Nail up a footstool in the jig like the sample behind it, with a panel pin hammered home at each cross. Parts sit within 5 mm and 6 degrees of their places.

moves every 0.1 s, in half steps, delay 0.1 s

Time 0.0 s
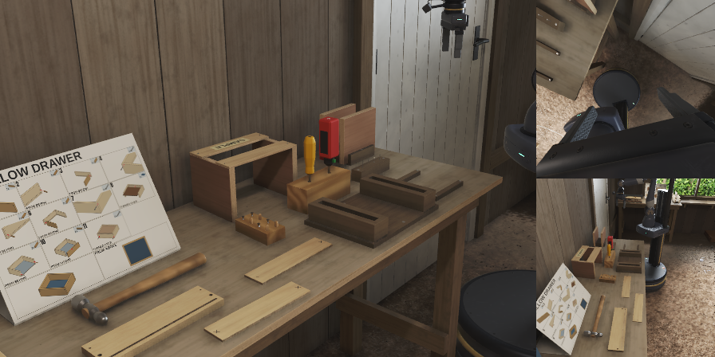C521 R647600781500600500494500600110e713519733

hold
B500503498
B500510493
B499521487
B499531481
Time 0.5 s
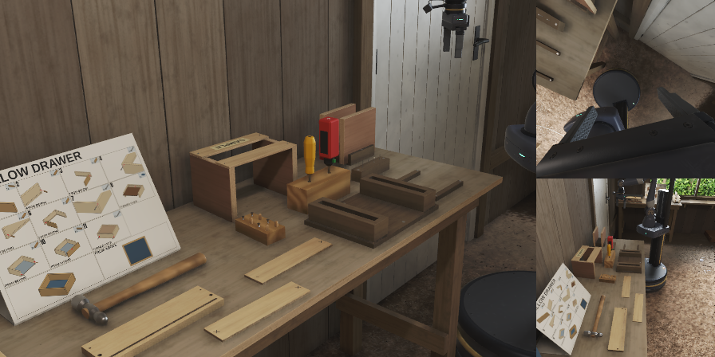C521 R647600780500600500495500600110e713519731

B499540475
B499548470
B499555465
B499560462
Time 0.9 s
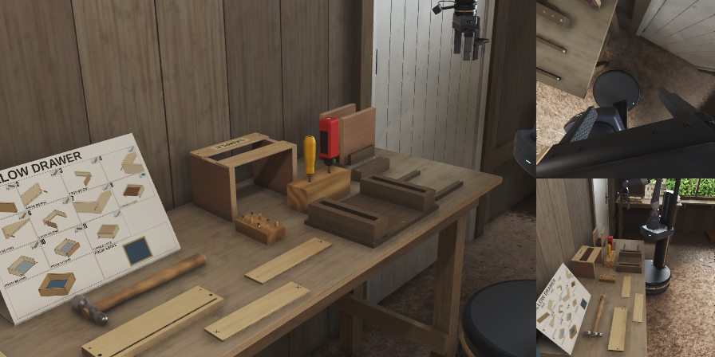C521 R653600767500600500503500600110e714519716

B499564460
B499566459
B500567458
B500566458
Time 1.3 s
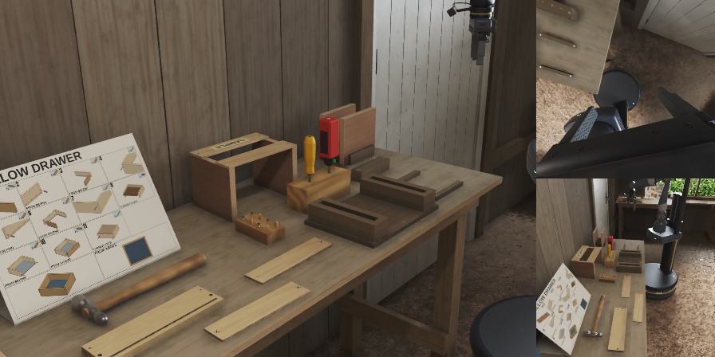C521 R659600745500600500517500599110e712519683

B500563460
B499558463
B499553467
B499545471
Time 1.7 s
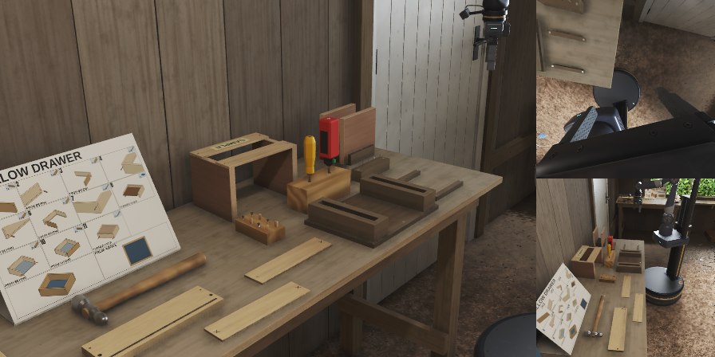C521 R662600728500600500527500596110e709519664

B499537476
B499528482
B499518489
B500508495
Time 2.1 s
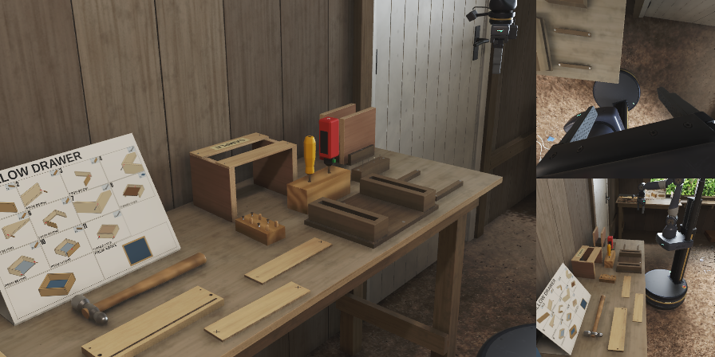C521 R663600718500600500534500594110e705519649

B503505496
B509512490
B515522481
B521532474
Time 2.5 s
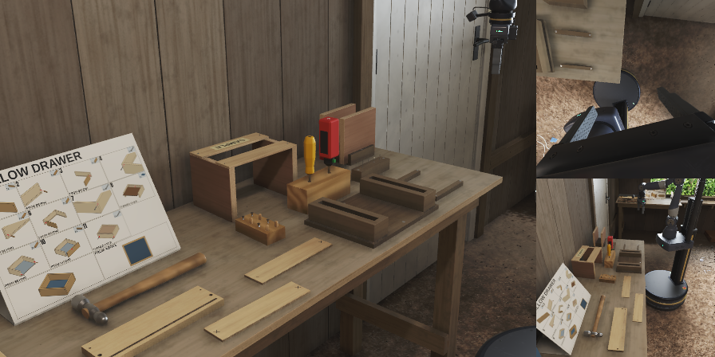C521 R662600717500600500536500593110e702519646

B527539468
B531544462
B534548458
B537552455
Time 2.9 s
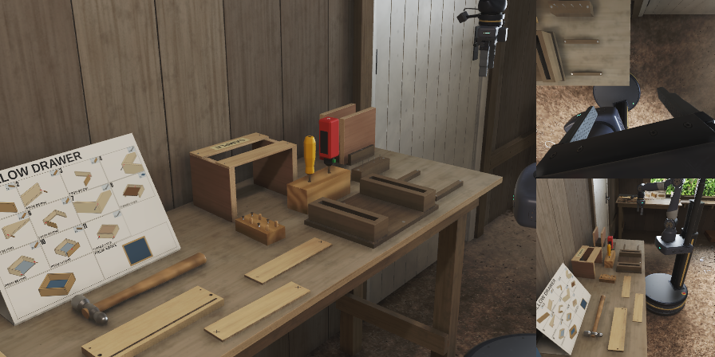C521 R652600710500600500546500589110e687519636

B538553454
B537552455
B535549458
B532545461
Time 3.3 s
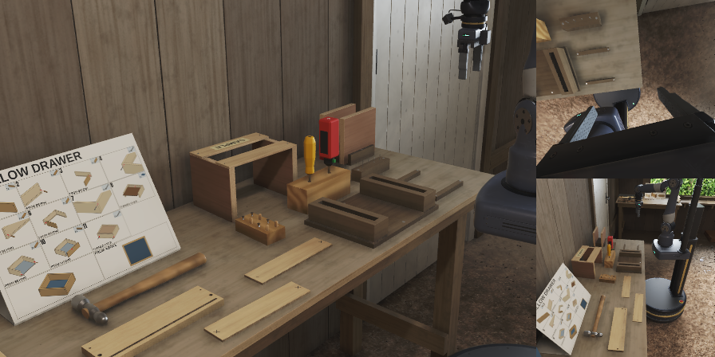C521 R638600703500600500557500582110e663519625

B528539466
B522532472
B516524479
B510514488
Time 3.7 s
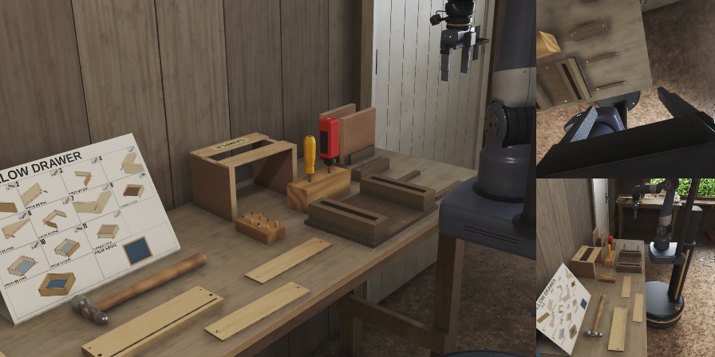C521 R627600700500600500565500576110e643519619

hold
hold
hold
hold
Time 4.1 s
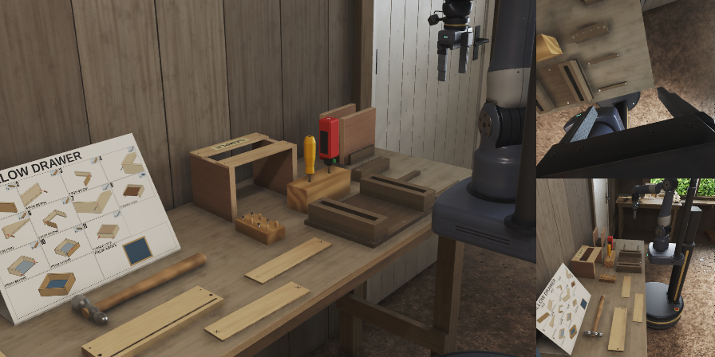C521 R626600700500600500566500575110e639519619

hold
hold
R497500501500502500497
R484506510500510500500
R468514520500520500495
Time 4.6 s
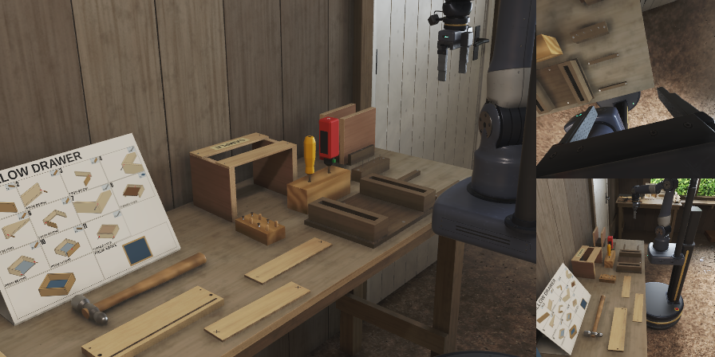C521 R626600699500600500567500575108e639519619

R456518528500530500500
R448520531500536500495
R445522532500538500500
R445522532500536500496
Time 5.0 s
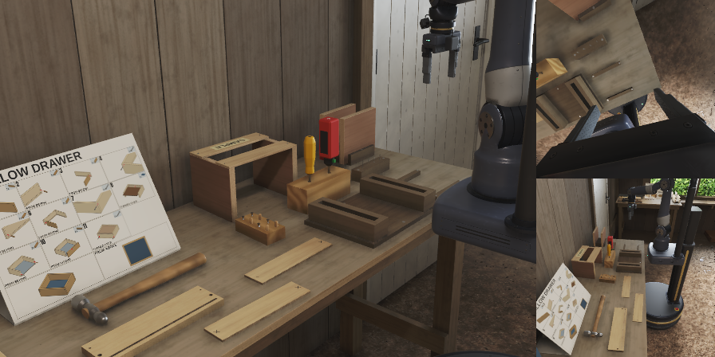C521 R617604705500600500581500559098e637519627

R444522533502536501500
R444522533502536501496
R444522533501538503500
R447522532499536502495
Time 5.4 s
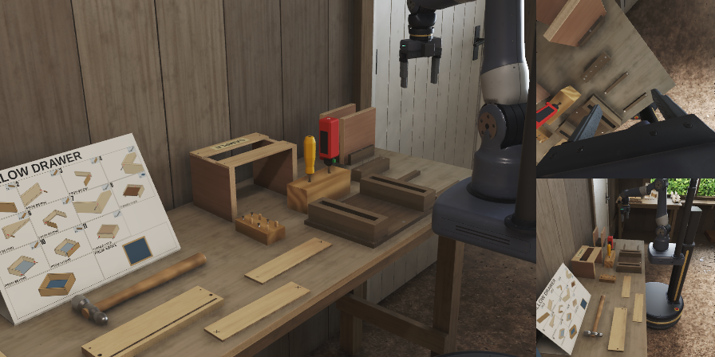C521 R603610713500600500595500531090e631522640

R447522532500536500500
R445522532500538500496
R445520532502538501500
R445520532502536501495
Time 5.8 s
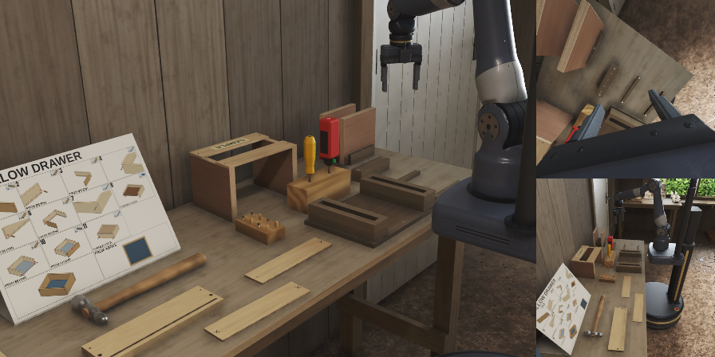C521 R592614719500600499600500507081e626525648

R445522532502536501500
R445522532499536502496
R447520532499536502500
R447520532502536501496
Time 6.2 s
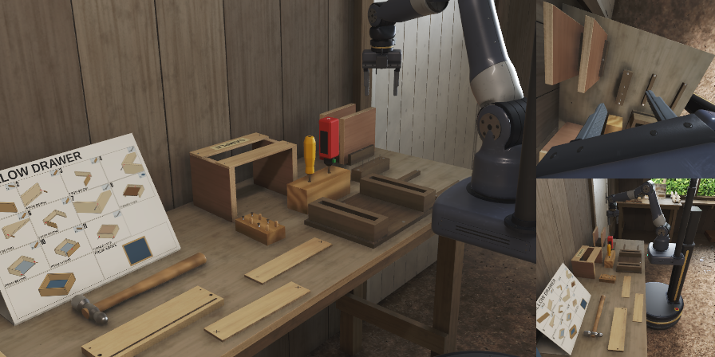C521 R580619726500600500598500479072e618530657

R447522532502538501500
R445522532500538500495
R445522532500536500500
R448520531502534501497
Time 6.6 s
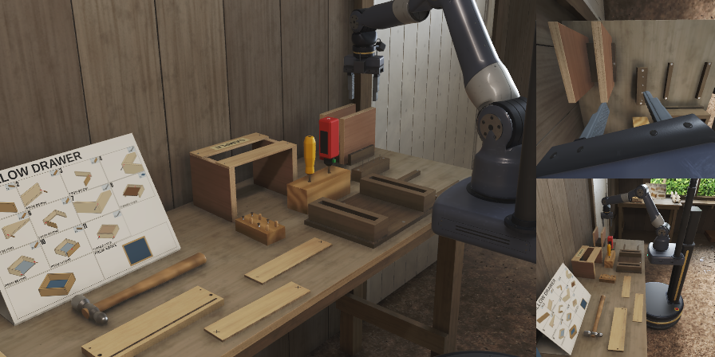C521 R566624734501600499586499449063e608540668

R455516525502530501500
R466512519502524501500
R481508511499514502500
hold
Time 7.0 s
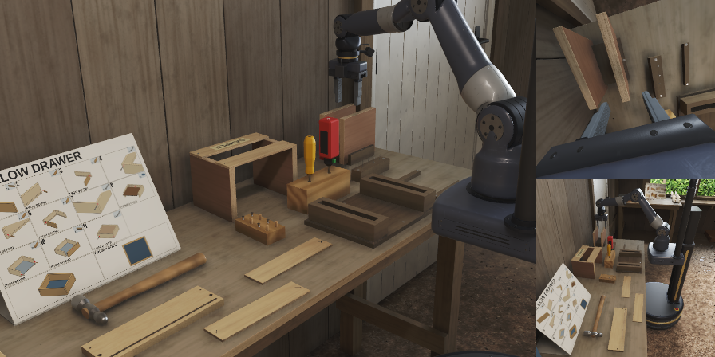C521 R557628739501600500574500433060e603545672

hold
R501496498502500501500
hold
hold
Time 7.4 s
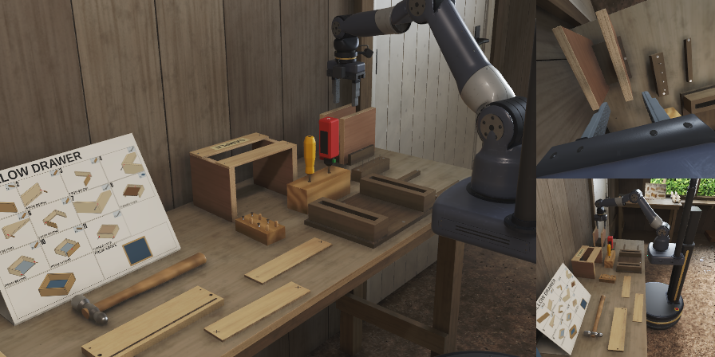C521 R556628740500600500573500432060e603546672

hold
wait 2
R505498498
hold
hold
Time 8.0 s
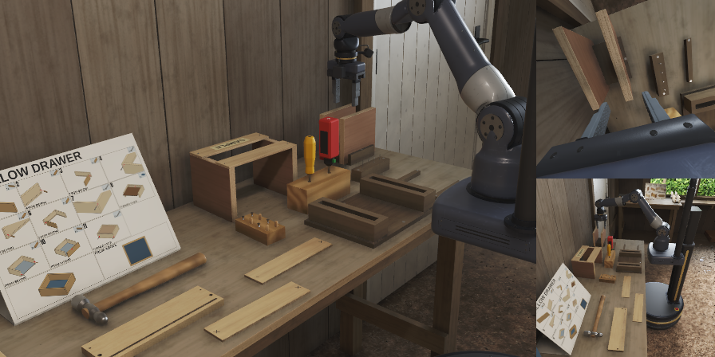C521 R557628740500600500573500432060e603546672

R501498498
hold
R503500499500500500495
R510512507
R520528514500500500493
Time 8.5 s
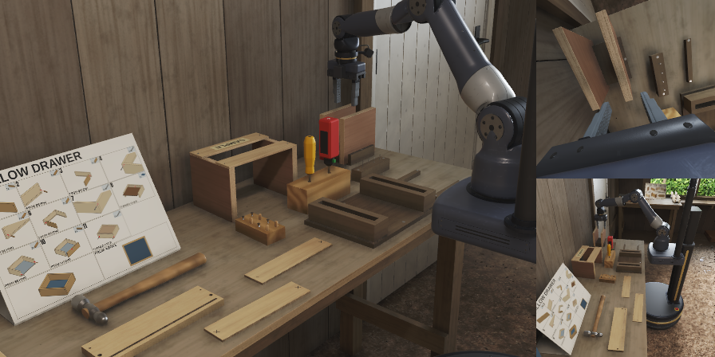C521 R557628740500600500573500432055e603546672

R525536518
R523538517500500500495
R516540512
R512540508500500500495
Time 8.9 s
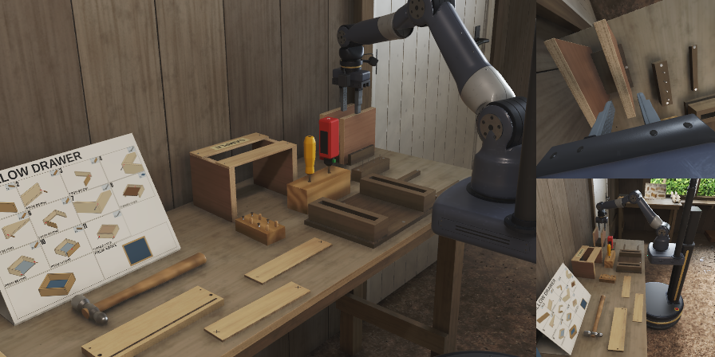C521 R561637744500600499573500432043e604549676

R507536503
R503536499500500500496
R501534498
R501530498
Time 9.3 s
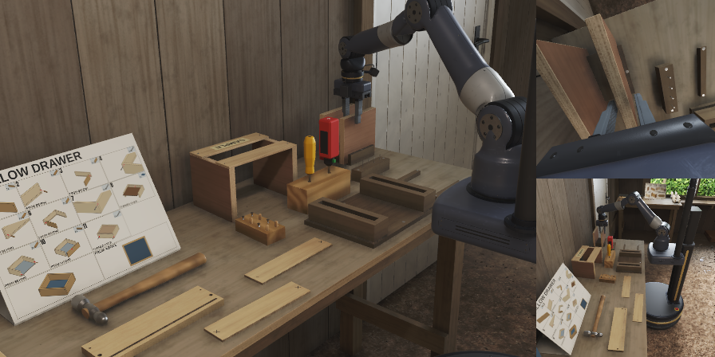C521 R562645744500600499573499432034e603552678

R503516499
hold
hold
R501498498500500500466
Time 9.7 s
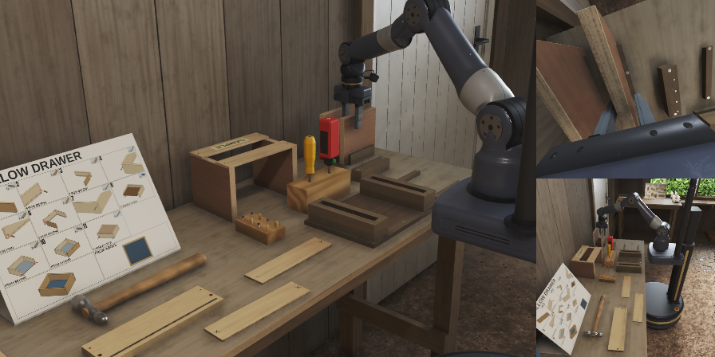C521 R562649745500600499573499432034e602553680

hold
hold
hold
hold
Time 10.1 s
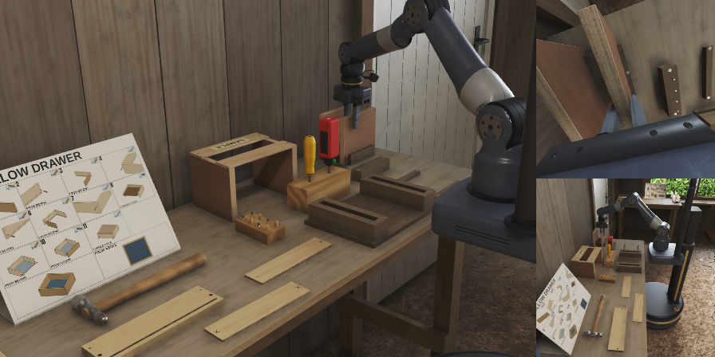C521 R562649745500600499573500432018e602553680

hold
R503476499
R502452496
R502432490503498499500
R500426480501492498500
